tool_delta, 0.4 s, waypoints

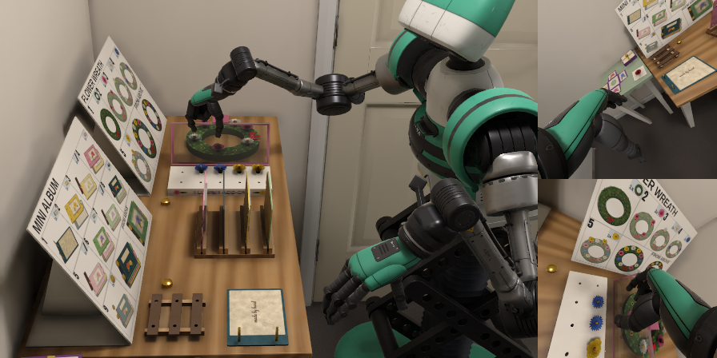R -133 791 1545, 4 100 5, -91 1 41, 34, tips 15 13 125, 15 81 125, 6 44 74, -10 40 66, -21 39 60. L 176 717 816, 0 100 0, 99 0 11, 96, tips 15 12 123, 21 -106 124, 4 -106 125, -13 -107 122, -28 -104 102. Base. Camera 924, 2 52 86, 100 -3 0

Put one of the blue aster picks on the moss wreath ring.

R533499560501499518499t500500500i500500500m500500500r500500500l500500500 L500500500 B500500500
